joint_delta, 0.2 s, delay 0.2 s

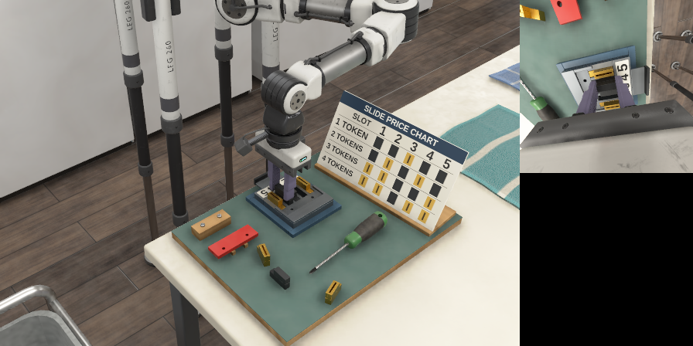R joints -37 94 91 116 -93 -87 3, 653 -159 64, 0 0 -100, -99 -15 0, 32. Torso joints 655. Camera 1483 -721 915, -66 41 -63, 52 85 0

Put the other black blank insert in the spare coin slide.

R503491526497517518501468
